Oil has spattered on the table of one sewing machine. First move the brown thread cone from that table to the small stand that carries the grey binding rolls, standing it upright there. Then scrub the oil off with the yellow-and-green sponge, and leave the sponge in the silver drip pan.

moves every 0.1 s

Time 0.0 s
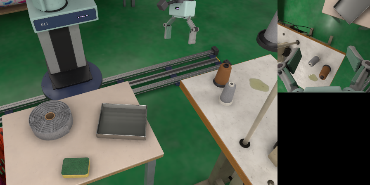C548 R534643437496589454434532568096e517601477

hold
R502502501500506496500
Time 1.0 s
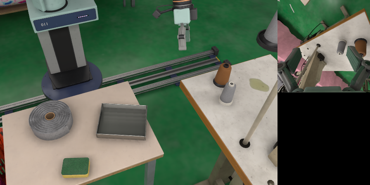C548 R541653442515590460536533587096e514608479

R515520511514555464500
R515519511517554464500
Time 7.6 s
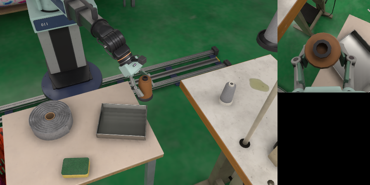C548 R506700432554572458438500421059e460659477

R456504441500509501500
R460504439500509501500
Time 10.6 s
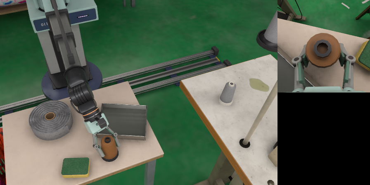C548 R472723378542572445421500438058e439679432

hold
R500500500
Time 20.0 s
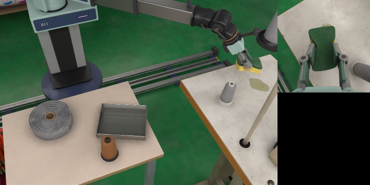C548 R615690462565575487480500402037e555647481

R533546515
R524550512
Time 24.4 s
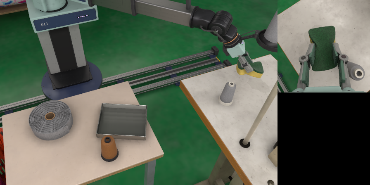C548 R608683451564575484476500403037e552644473

R439477493500506500500
R448484494500505500500
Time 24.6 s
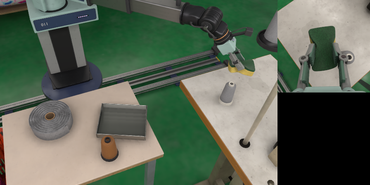C548 R600680450564575482473500404037e543640474

R460489496
R475494497500502500500
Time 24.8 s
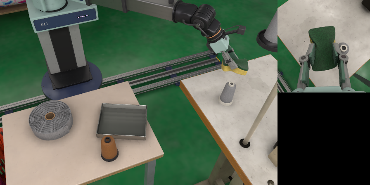C548 R593678449563575481471500404037e536638474

hold
hold
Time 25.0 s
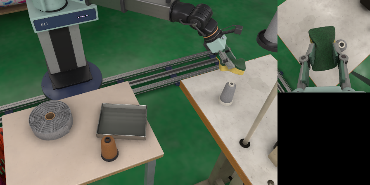C548 R590677449563575480470500404037e533638474

hold
hold
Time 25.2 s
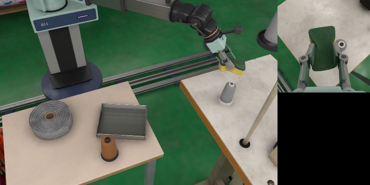C548 R589677449563575480470500405037e533638474

R487500496500502500500
R472500491500504500500
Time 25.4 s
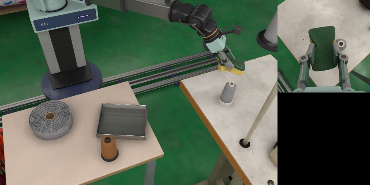C548 R588677448563575480469500405037e533638474

R453500485500507500500
R440500482500509500500
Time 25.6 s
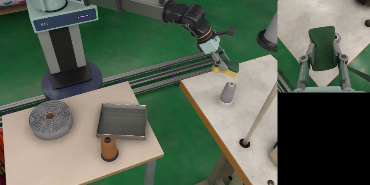C548 R580677446562575477466500406037e527638474

R431501479500510500500
R428502479500510500500
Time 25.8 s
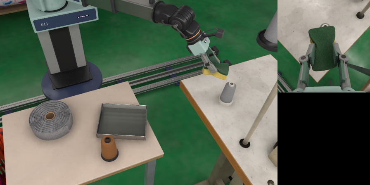C548 R569677442561575474461500408037e518638473

R427504478500511500500
R427507478500511500500
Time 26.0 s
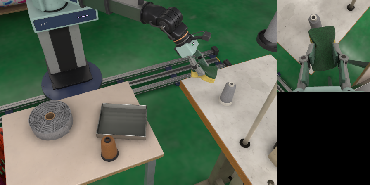C548 R558678439560575470455500411037e507638472

R428510479500511500500
R428514478500510501500
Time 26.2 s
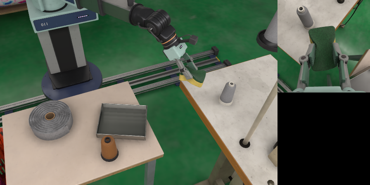C548 R546679435558575467450500413037e497640471

R429518479500510501500
R430522479500510501500
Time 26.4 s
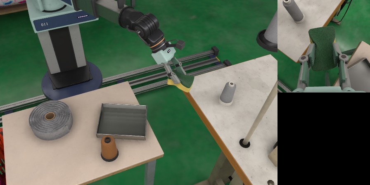C548 R537681432556575465447500415037e488642470

R431525480500510500500
R432528480500510500500
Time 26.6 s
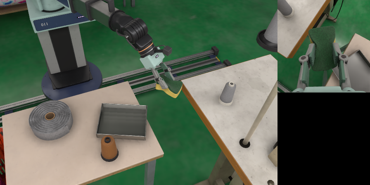C548 R524686428554575461441500419037e479645469

R432530480500510500500
R434533480500510500500
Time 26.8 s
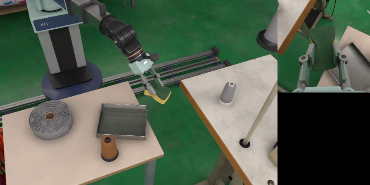C548 R513691425552575458437500423037e470650468

R437535481500509500500
R441539483500508501500
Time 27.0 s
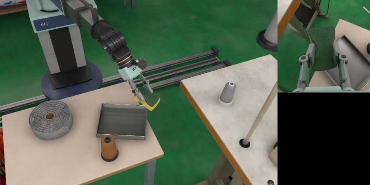C548 R503697421550575456433501426037e462654467

R449543485500507501500
R456547488500506501500
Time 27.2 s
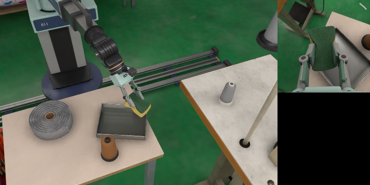C548 R495704419548575454430500428037e455660466

R465550490
R473551492
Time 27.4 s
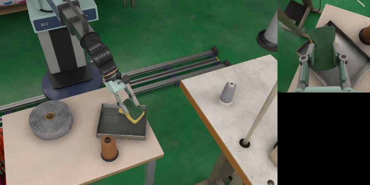C548 R489712417547575453429500430037e451666466

R481546495
R487538497500501500500
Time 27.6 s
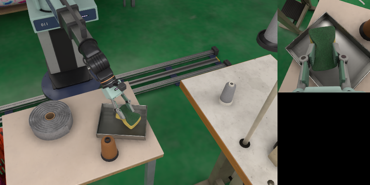C548 R486720416547575453429500430037e448673465

R493524498
R496512499
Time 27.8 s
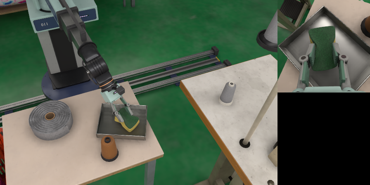C548 R485724416546575452428500430037e446677465

hold
hold
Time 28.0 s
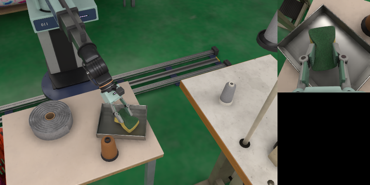C548 R485724416546575452428500430037e446678465

hold
R500500500500500500540
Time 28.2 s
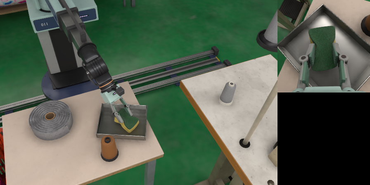C548 R485724416546575452428500431037e446678465

R500500500500500500540
R500500500500500500540
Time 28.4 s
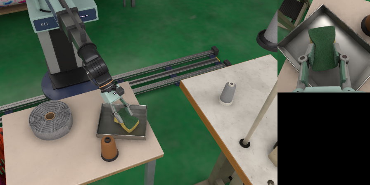C548 R485724416546575452428500431048e446678465

R500500500500500500540
R500500500500500500527
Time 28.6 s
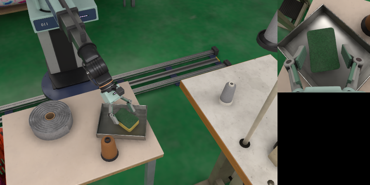C548 R485724416546575452428500431077e446678465

hold
hold
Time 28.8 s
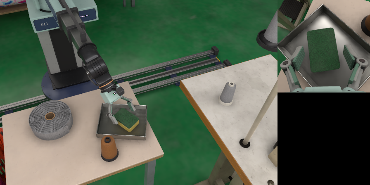C548 R485724416546575452428500431084e446678465

hold
R500498500
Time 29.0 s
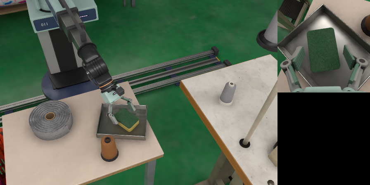C548 R485724416546575452428500431085e446678465

R498488502
R495474505500500500503
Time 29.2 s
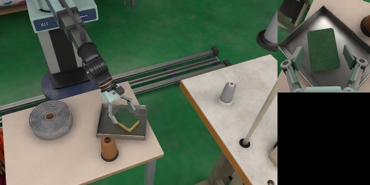C548 R484722416546575452428500431085e446678465

R490458511
R485447516500500500509
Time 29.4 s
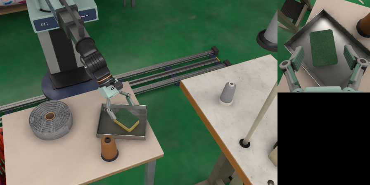C548 R483718417546575452428500431086e445673466

R481443521
R478445523
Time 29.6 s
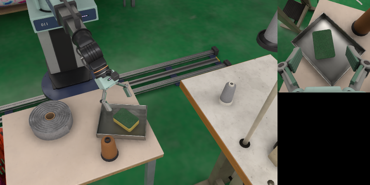C548 R480706421546575452428500431094e442665469

R480455522500500500503
R484466517
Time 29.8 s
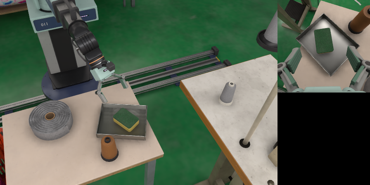C548 R476699425546575452428500431096e439658473

R490480511
R495490505
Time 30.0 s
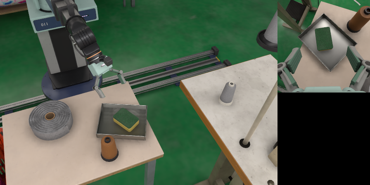C548 R474695427546575452428500431096e437655476

hold
hold
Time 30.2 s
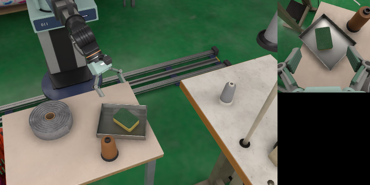C548 R474695427546575452428500431096e436654476

hold
hold
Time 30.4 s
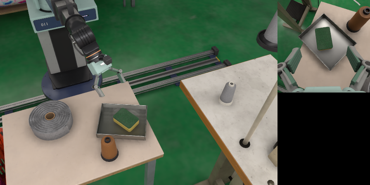C548 R474695427546575452428500431096e436654476

hold
hold
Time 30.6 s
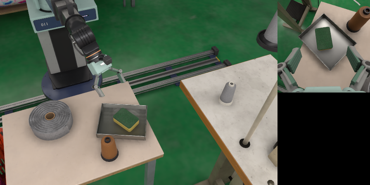C548 R474695427546575452428500431096e436654476

hold
hold
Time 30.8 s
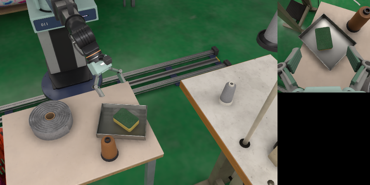C548 R474695427546575452428500431096e436654476

hold
hold
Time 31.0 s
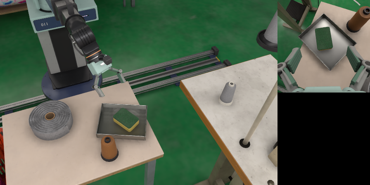C548 R474695427546575452428500431096e436654476

hold
hold
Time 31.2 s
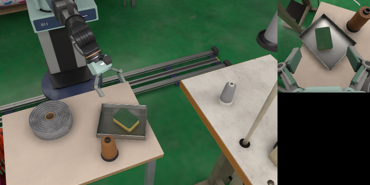C548 R474695427546575452428500431096e436654476

hold
hold
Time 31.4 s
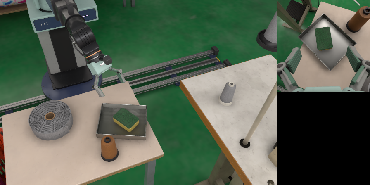C548 R474695427546575452428500431096e436654476

done
